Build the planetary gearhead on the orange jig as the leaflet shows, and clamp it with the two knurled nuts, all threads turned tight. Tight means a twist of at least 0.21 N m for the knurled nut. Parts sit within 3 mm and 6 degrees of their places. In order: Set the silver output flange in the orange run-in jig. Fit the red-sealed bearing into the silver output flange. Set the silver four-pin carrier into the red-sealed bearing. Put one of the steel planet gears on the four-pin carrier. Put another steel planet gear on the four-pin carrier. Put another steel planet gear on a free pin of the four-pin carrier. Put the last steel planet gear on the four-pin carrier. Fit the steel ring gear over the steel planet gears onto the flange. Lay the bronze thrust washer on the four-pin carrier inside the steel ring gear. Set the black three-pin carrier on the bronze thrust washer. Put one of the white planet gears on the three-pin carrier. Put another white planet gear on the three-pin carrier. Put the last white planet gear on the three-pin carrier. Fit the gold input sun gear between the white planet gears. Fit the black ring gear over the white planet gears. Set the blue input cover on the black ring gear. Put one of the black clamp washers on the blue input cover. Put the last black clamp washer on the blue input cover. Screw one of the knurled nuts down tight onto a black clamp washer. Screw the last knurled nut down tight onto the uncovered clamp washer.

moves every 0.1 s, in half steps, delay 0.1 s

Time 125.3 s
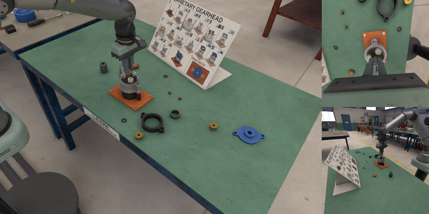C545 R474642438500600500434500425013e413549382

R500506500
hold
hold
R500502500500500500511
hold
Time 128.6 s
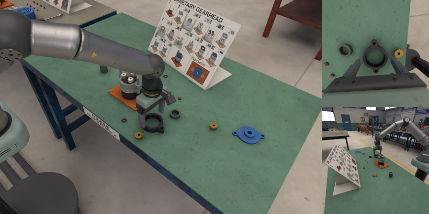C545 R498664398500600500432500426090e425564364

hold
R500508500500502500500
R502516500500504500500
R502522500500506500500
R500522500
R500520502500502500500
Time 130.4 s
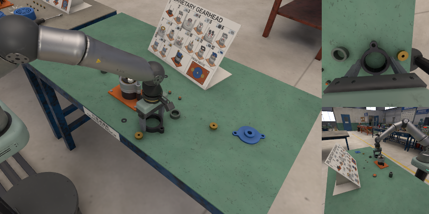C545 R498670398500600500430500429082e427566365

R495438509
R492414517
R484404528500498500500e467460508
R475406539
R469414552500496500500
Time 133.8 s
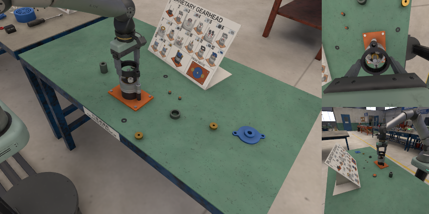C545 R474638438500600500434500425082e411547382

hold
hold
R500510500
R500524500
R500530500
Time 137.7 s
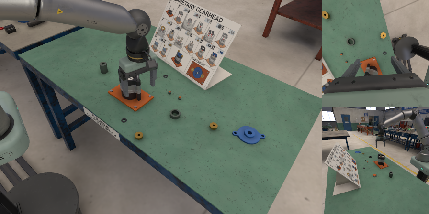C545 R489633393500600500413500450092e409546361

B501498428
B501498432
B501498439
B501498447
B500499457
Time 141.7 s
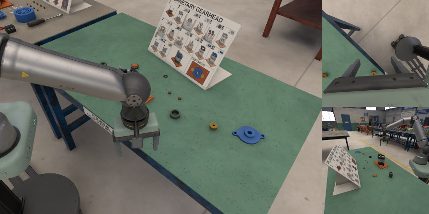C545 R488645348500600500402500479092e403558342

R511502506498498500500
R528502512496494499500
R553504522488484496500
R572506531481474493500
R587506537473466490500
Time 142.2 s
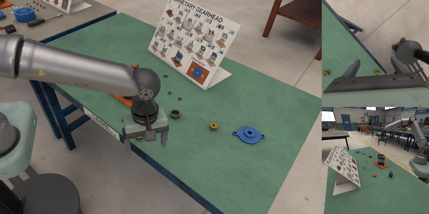C545 R499646353503600491405500467092e411562345

R595506539470460485500
R599506541470458483500
R599506541471458479464
R601504544473456478500
R600502546473456476500e540530532
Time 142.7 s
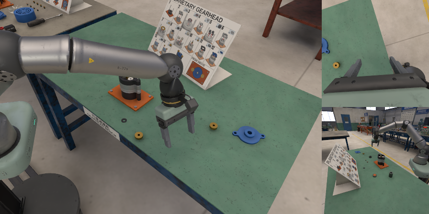C545 R523647363523593472422500437068e424570354

R602504546476456472500
R602504546480456471500
R602504548482458469500
R602506548482458469500
R600512548485456467500
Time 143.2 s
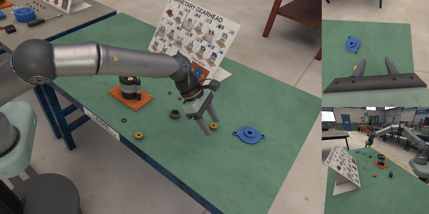C545 R554648376560575471457500410056e436581364

R600518548489456466500e533550511
R597528543493460469500e537564508
R588540536496468475500
R567546522498482484500
R547544509
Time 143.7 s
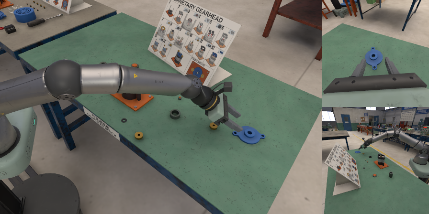C545 R578657386582557489486500401056e447599368

R528532502500498498500
R514522500
R506510499
R504506499
R502504498
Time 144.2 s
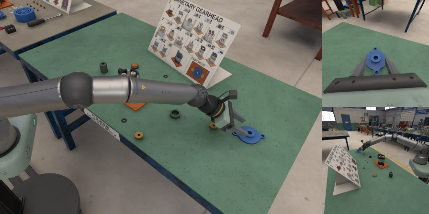C545 R582663387582556490487500401056e450606370

hold
hold
hold
R510506500500498500500
R519512497
R525518496
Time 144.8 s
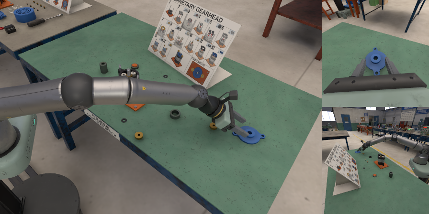C545 R583663387582556490488500401056e450608370

R525516498
R522516499
R518512499
R510508498
hold
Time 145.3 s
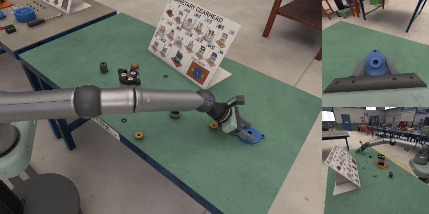C545 R589668386582556490488500401056e453621374

hold
R502500500500500500467
hold
R500500500
hold
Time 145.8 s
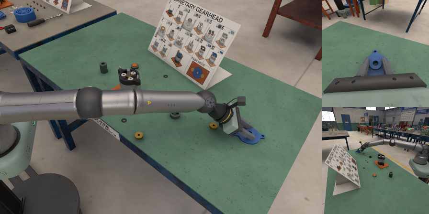C545 R590668386582556490488500401037e453622374

hold
hold
R498484502
R495466503
R480440509
R459428518500502500500
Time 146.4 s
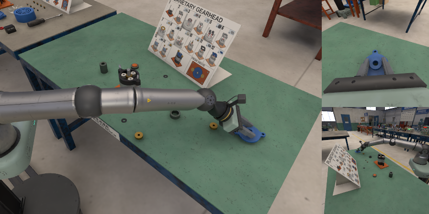C545 R589663386582556490488500401038e452615373

R437424527500508500500e464380486
R422438535500512500500e455382501
R413450537500516500500e451394515
R409456539500516500500
R407464542500516502500
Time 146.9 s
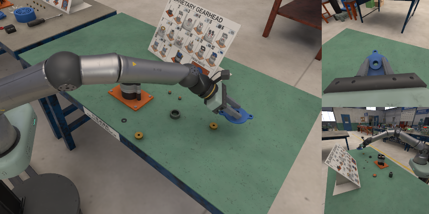C545 R569646395581555482479500402038e440584374

R405468542500516502500
R404470544500516502500
R404470544500518502500
R404470544500518500500e454452523
R404470544500516500500
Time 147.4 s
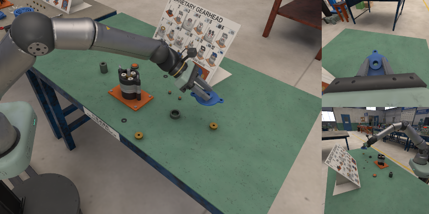C545 R543637406578556470464500407038e425567381

R405470542500516502500
R404470546500516502500
R404470546500516500500
R404468546500516500500
R404470546500516502500
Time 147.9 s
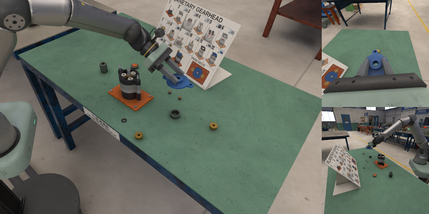C545 R517629418573555459451500413038e412557388

R404472544500518502500
R402474546500518500500
R402478548500516500500e471488520
R400490546500514502500e479492519
R406504544500512502500
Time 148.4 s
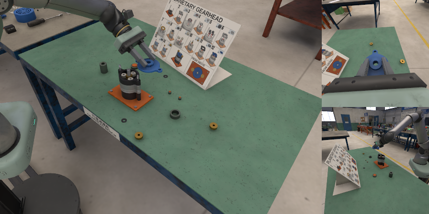C545 R493622429566555450439501421038e404552393

R426526537
R449544527500504502500
R474542514
R491528507
R498516502500500500500
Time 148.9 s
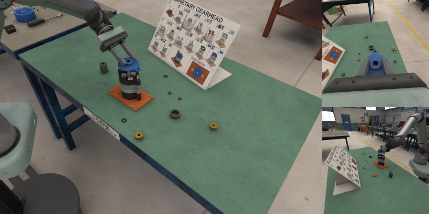C545 R476630437562556446434500425038e403553399

R500510502
hold
hold
R500498500
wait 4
R500506500
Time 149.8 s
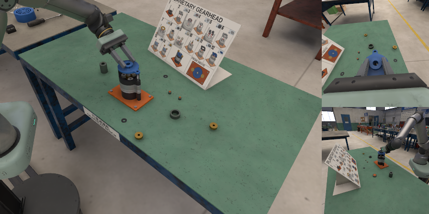C545 R476631437563556446434500425038e403554399

R500510500
R500512500
R500512502
R500512502
R500510500
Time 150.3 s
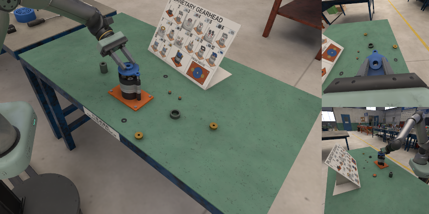C545 R476634437563556446434500425038e405555400

hold
hold
hold
R500510502
R500518502
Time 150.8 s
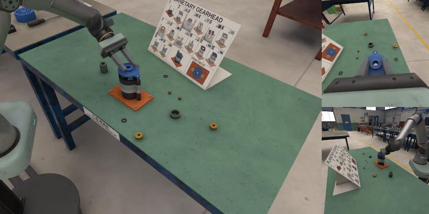C545 R476635437563556446434500425038e405555400

R500520502
R500514502
R500512502
R500510502
hold
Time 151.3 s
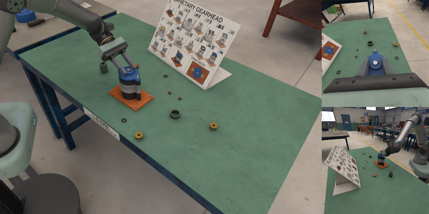C545 R476640437563556445434500425038e407557402

hold
R500502500500500500510
hold
hold
hold
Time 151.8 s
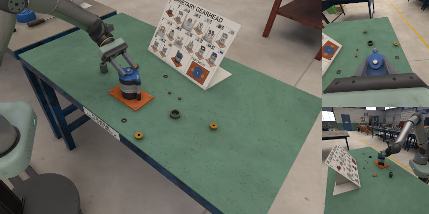C545 R476640437563556445434500425048e407557402

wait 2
R495486503
R489472506502500502500
R484462496505500507500
R484460473510500514500
R487480439524500528500
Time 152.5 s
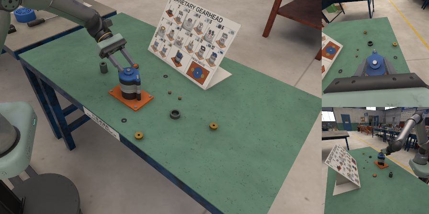C545 R473634437561559447434500425048e401552397

R493504414536500544487
R498522405543500551500
R500534409545500551500
R498552417545500551500e504500434
R497570429543500549500e541516431
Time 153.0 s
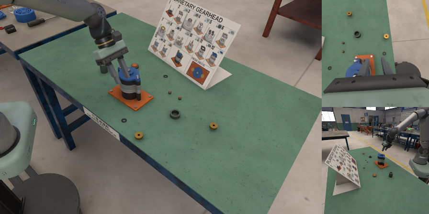C545 R471638413528593475434500424035e391545377

R498586449536500542500
R497596465528500530500
R499592480514500516500
R498578490
R498554498
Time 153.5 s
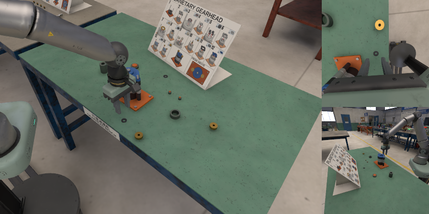C545 R471662402500600500434500424035e407553365

R498532498500500500500
R500516500
R500508500
R500504500
hold
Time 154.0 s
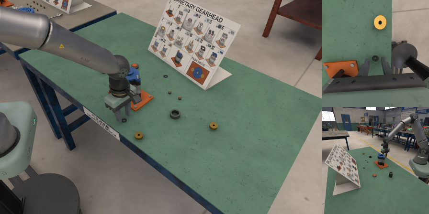C545 R471669402500600500435500424035e410555365

hold
hold
R500506500
R500514500
R500514500
R500512500
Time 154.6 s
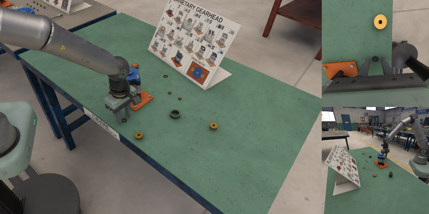C545 R471671402500600500435500424035e411556365

R500510500
R502508500
R500504500
hold
hold
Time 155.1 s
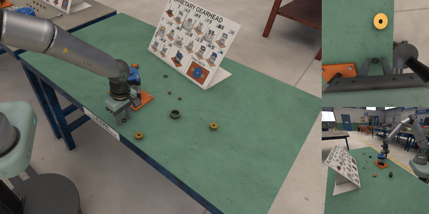C545 R471673402500600500435500424034e412557365

R500502500500500500474
hold
hold
hold
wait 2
R502488502
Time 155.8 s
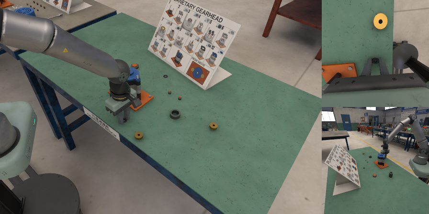C545 R471673402500600500435500424021e412557365

R503468507
R507440517
R512420528
R518410541
R523414550
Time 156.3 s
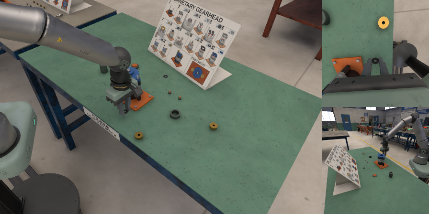C545 R472661406500600500435500424021e407553366

R521430548
R517448537
R514464528
R512468526
R516458539
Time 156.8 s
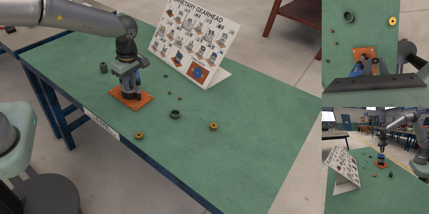C545 R478642418500600500435500424021e407553371

R522448552
R524462552
R520486543
R512508526
R504518511
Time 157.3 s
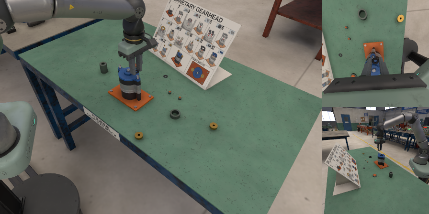C545 R483634430500600500435500424021e413557377

R502516500
R500508500
hold
hold
hold
hold
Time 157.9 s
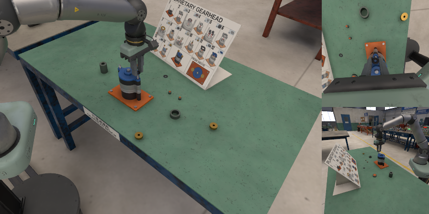C545 R484636430500600500435500424021e414557377

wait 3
R500508498
R500514498
R500514498
R500514500
R500516500
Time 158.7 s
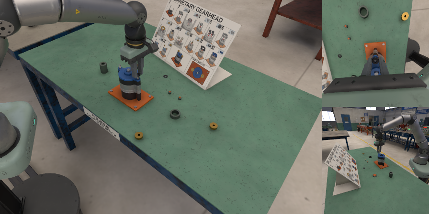C545 R484639430500600500435500424021e414557376

R500516500
R500516500
R500514502
R500508502
hold
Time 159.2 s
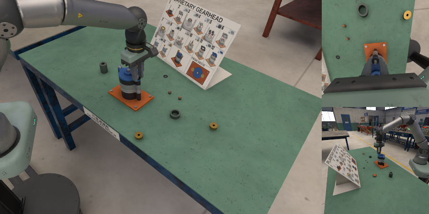C545 R484643430500600500435500424021e415558376

hold
R500502500500500500510
R500502500500500500507
hold
hold
R500500500
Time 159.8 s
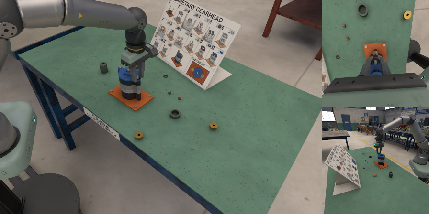C545 R484643430500600500435500424028e416558376

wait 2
R500486500
R502472502
R506456511
R513452522
R525474538498500498500
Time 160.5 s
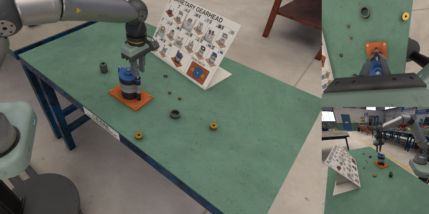C545 R485634433500600500435500424028e415558378

R536506554496500497500
R545536565497500495500
R547552566495500495506
R546558568495500493500
R548562570497500493500
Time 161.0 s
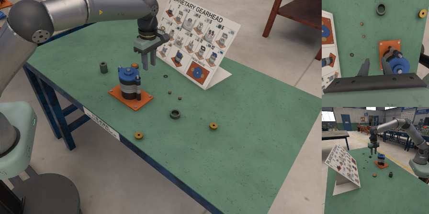C545 R497643450504600496435499424034e428571392

R546560568497500493500
R546560568495500493500
R546558568495500493500
R545558565497500493500
R537554550497500493500
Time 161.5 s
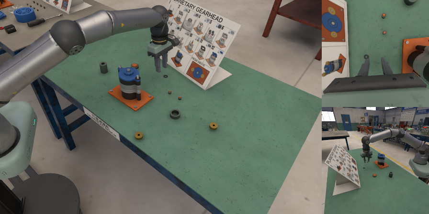C545 R508658466508599492435499424034e436589408

R525546532
R516534515
R508524503
R502512498
R502508498
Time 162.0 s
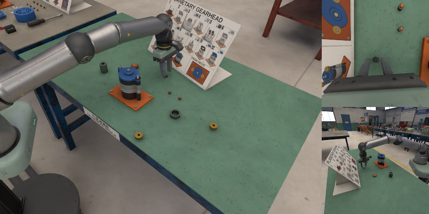C545 R513668472510599491435500424034e439604418

hold
hold
hold
R500506500
R502514498
R503516496
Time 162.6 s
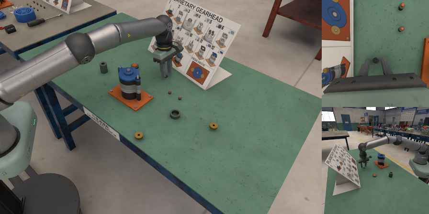C545 R514669472511599491435500424034e439604418

R502512498
R500508498
R500508500
hold
hold
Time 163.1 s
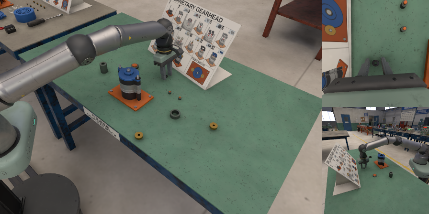C545 R514672471511599491435500424034e440605418

R500502500500500500474
hold
hold
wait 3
R500490500
R494474497
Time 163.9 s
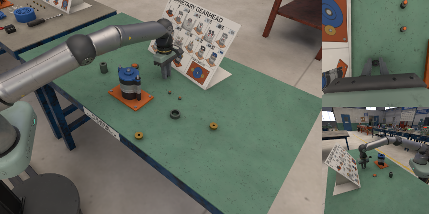C545 R514672471510599491435500424021e440605418

R479450489
R461436478e485422455
R446432468
R435434462
R429436461
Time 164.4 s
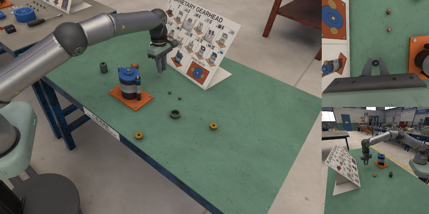C545 R506659467511599491435501424021e436589409

R427438461
R427440461
R427440459
R429440459
R429440461
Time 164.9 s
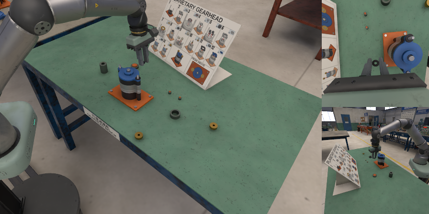C545 R486642456511599491435501424021e421565395

R429448461
R433462464
R450490470
R468514481
R485524492
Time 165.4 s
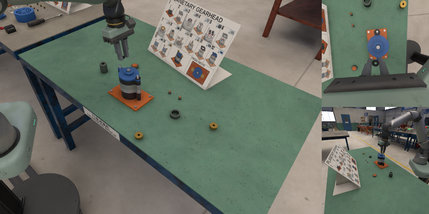C545 R468632446511599491435500424021e402551386

R494518499
R500514500
R500508500
hold
hold
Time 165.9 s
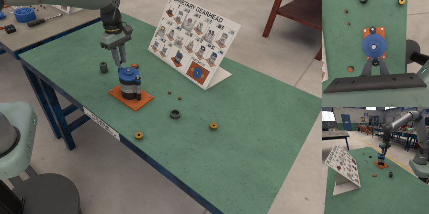C545 R466636445510599491435500424021e403551386

hold
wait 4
R500506500
R500512500
R500516500
R500516500
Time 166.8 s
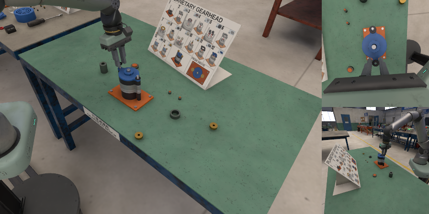C545 R466638445511599491435500424021e403551386

R500514500
R500514500
R500516500
R500516500
hold
